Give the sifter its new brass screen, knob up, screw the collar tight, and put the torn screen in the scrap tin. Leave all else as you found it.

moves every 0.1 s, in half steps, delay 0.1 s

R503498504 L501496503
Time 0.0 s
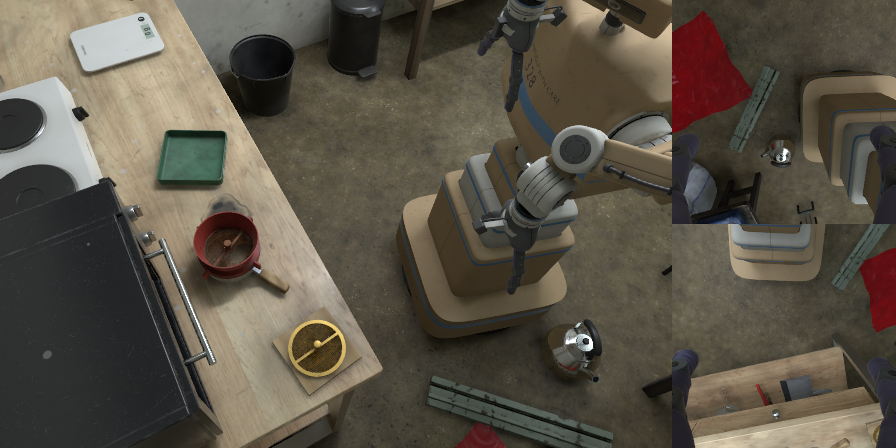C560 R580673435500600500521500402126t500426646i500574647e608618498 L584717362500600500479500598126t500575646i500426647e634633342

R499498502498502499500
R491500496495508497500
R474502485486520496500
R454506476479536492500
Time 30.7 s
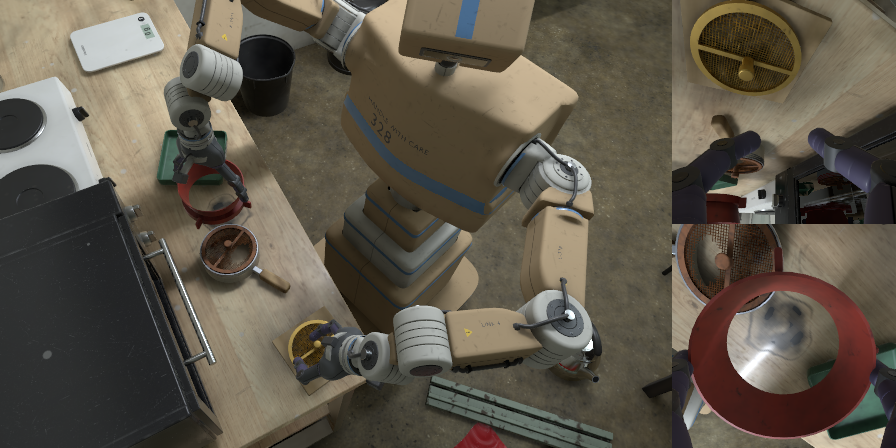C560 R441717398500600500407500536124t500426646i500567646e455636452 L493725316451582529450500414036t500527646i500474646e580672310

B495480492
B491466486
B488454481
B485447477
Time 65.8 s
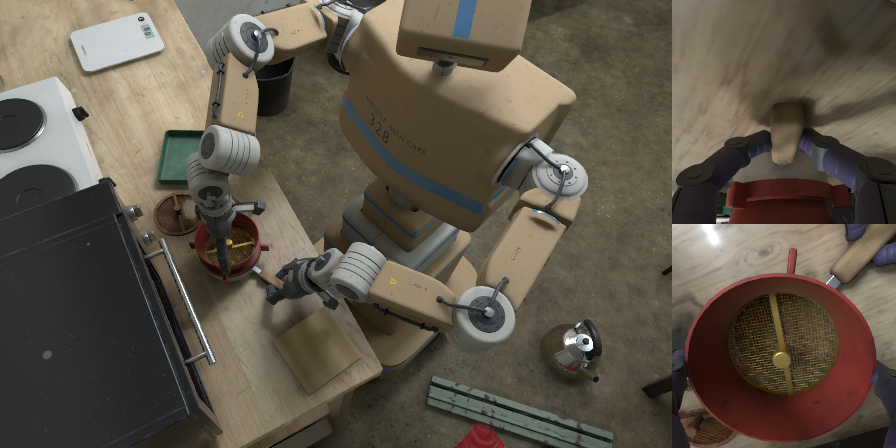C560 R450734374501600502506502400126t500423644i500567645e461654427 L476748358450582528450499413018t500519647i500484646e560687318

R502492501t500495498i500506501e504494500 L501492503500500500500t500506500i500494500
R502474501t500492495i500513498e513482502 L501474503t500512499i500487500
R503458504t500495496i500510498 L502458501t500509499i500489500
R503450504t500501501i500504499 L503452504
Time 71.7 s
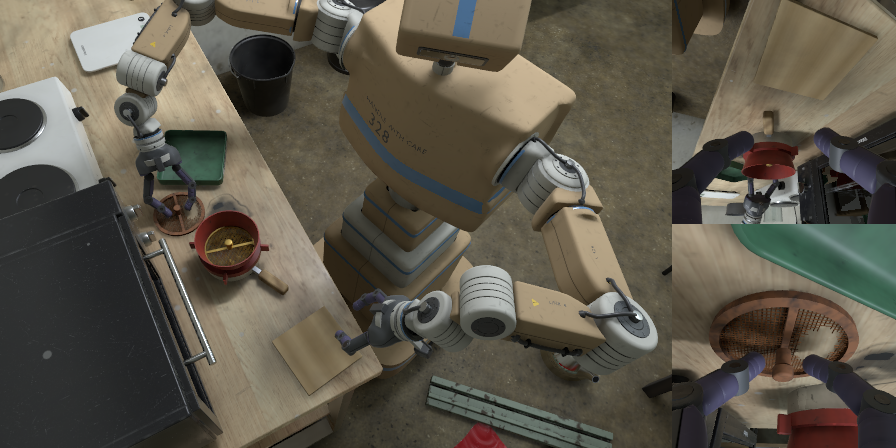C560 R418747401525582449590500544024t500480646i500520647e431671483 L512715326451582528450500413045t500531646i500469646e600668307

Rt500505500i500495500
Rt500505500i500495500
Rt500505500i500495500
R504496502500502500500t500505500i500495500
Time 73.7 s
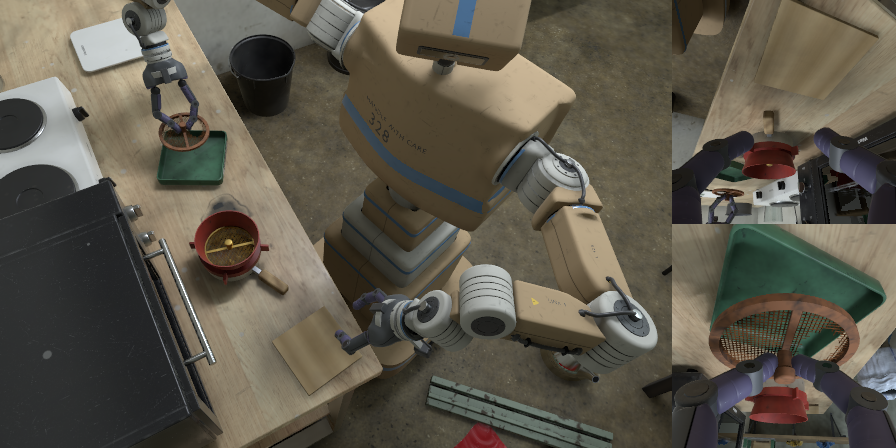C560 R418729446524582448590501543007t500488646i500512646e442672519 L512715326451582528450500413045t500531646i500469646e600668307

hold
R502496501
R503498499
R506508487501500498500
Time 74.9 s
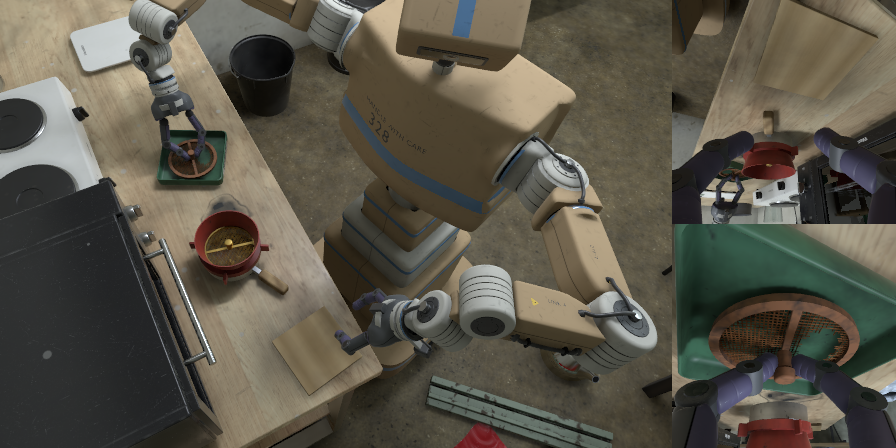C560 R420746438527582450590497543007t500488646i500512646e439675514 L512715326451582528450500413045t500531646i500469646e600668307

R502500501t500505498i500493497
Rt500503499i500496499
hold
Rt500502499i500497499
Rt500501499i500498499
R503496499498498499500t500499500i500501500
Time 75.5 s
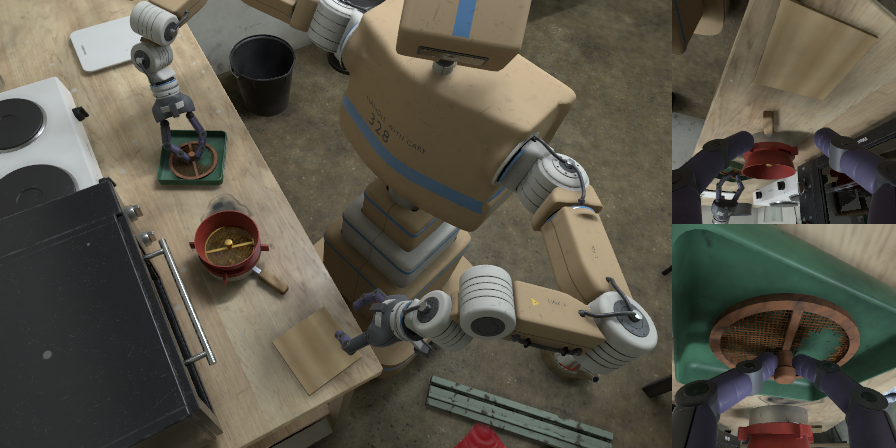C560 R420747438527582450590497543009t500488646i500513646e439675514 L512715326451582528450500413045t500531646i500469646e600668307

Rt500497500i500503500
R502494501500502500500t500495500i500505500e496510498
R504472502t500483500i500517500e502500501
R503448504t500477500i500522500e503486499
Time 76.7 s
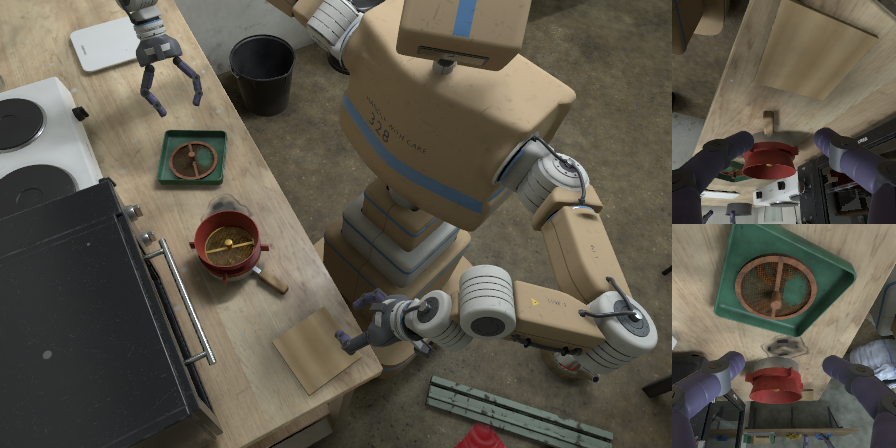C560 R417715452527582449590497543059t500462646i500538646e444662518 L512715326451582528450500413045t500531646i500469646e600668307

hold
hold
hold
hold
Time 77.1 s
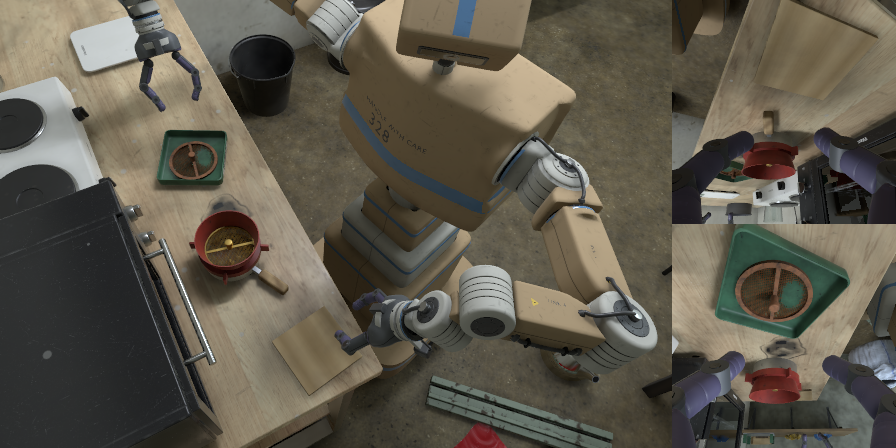C560 R417715452527582449590497543059t500462646i500538646e444662517 L512715326451582528450500413045t500531646i500469646e599668307

hold
hold
hold
hold
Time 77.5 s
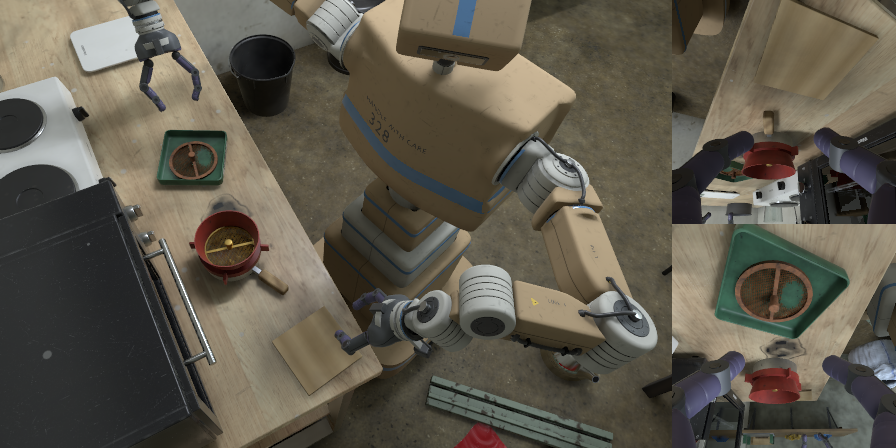C560 R417715452527582449590497543059t500462646i500538646e444662517 L512715326451582528450500413045t500531646i500469646e600668307

hold
hold
hold
hold
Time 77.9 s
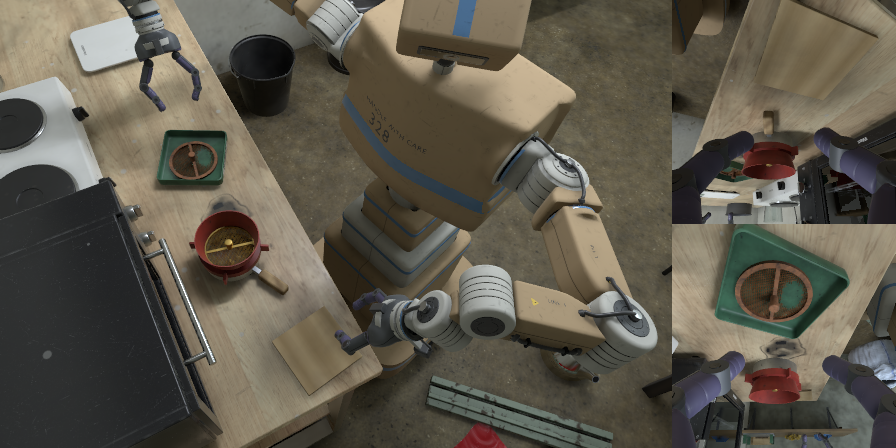C560 R417715452527582449590497543059t500462646i500538646e444662517 L512715326451582528450500413045t500531646i500469646e600668307

done
